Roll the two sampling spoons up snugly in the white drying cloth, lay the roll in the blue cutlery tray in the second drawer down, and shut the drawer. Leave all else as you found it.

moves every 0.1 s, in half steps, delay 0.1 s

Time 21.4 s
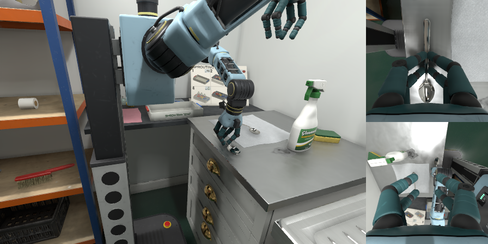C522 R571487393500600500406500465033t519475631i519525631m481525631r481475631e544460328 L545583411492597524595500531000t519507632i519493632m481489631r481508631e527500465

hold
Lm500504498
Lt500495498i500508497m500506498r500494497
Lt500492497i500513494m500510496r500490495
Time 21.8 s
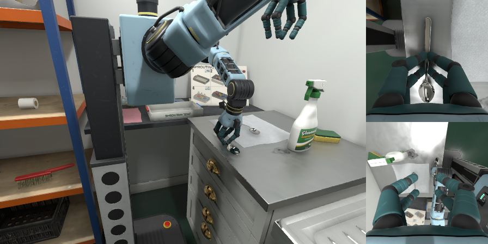C522 R571487393500600500406500465033t519475631i519525631m481525631r481475631e544460328 L545583411492597524595500531000t519506631i519494631m481491631r481507631e527500465

Lr500490495
L497492503i500513494m500509496
L497462503t500492496m500508496r500492496
L501428507
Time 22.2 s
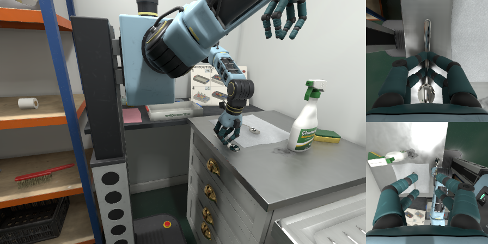C522 R571487393500600500406500465033t519475631i519525631m481525631r481475631e544460328 L545583411492597524595500531000t519506631i519494631m481494630r481503629e527500465

L519408527503500500500e497450523
L540410553507500501500t500492496i500514493
L565436583513498504500t500491496m500507496r500493496
L580464601514498506500
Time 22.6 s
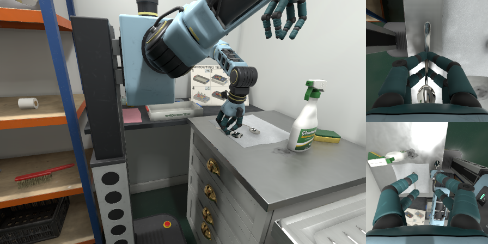C522 R571487393500600500406500465033t519475631i519525631m481525631r481475631e544460328 L546573413492597525595500530000t519506631i519494631m481496629r481502629e527493469

L590486614516498507500
L593496616517500505500e499506516
L593500619517500505500e500512508
L593502619518500504500e503516494
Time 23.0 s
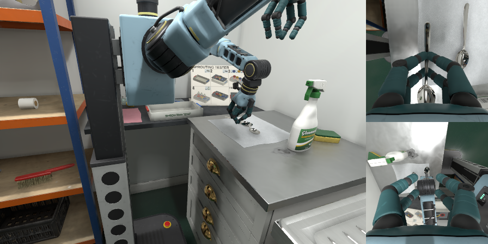C522 R571487393500600500406500465033t519475631i519525631m481525631r481475631e544461328 L561566430488594532595501532000t519505631i519494631m481495629r481502628e526492474

L590514614517500503500e503526486
L580528604514500503500
L556546574
L530554544507502499500
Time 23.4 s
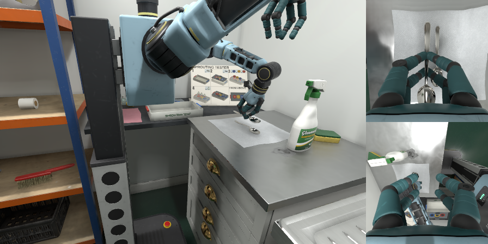C522 R571487393500600500406500465033t519475631i519525631m481525631r481475631e544461328 L576568448485590540595501532000t519505631i519494631m481495629r481502628e527496472

L510552518
L501542507t500492496
L499526501501500499500t500496498i500508496m500503499r500498499
Lt500504500i500498499m500495501r500507501
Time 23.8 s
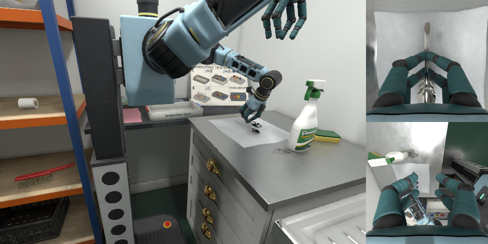C522 R571487393500600500406500465033t519475631i519525631m481525631r481475631e544461328 L580576453485589543595500532000t519505631i519494631m481495629r481502629e527502470

Lt500510500i500490500m500490502r500513502
Li500490500m500490502r500512502
L496500501m500492501
hold
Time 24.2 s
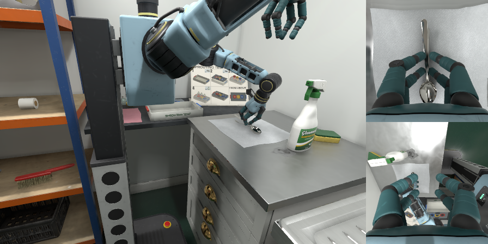C522 R571487393500600500406500465033t519475631i519525631m481525631r481475631e544461328 L580578453485589543595500532009t519513631i519488631m481488631r481512630e527503469

Lm500498500
hold
hold
hold
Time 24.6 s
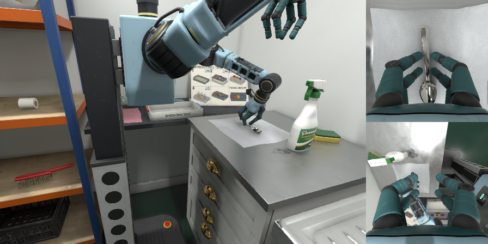C522 R571487393500600500406500465033t519475631i519525631m481525631r481475631e544461328 L580578453485589543595500532015t519516631i519484631m481484631r481515631e527503469

L500472489
L497450480499500499500t500507500i500493500m500494500r500507500
L476444482489500494500t500509500i500491500m500491500r500510500
R494502506 L445456496477498492500e488438592
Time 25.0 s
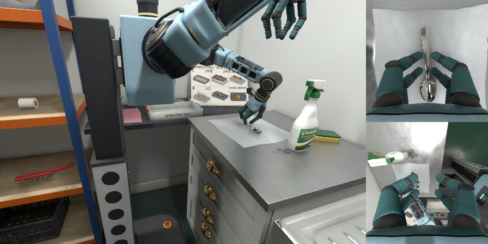C522 R571487393500600500406500465033t519475631i519525631m481525631r481475631e544461328 L580575452486589543595500532017t519517631i519483631m481483631r481516631e527502469

R485518530 L415474515467498488500i500495500r500505500e469438643
R474536558 L391488528460496486500e451446662
R463556587 L379496535457496486500
R456570602 L374502534455496486500
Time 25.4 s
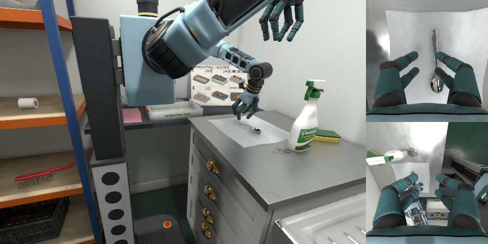C522 R570490396500600500406500465033t519475631i519525631m481525631r481475631e545460329 L571570452491595531595498532033t519524631i519476631m481475631r481525631e524492487

R453578608 L380508531456496488500
R453584608 L391516525457496489500
R456596599 L421534518470496493500
R461608585 L449550509e465522541
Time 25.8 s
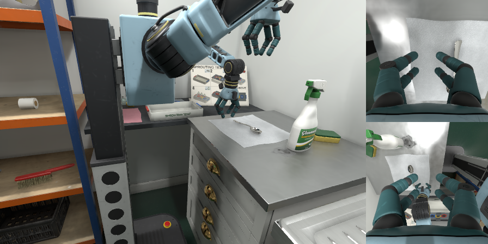C522 R563501413500600499406500465033t519475631i519525631m481525631r481475631e548460339 L553571457499600508594498534033t519525631i519475631m481475631r481525631e511490511

R472624560e525524549 L473544505e489520514
R482636536e524532532 L489528500e499512504
R490642516e526538520 L494510497499500501500e500506503
R493646504e528546514
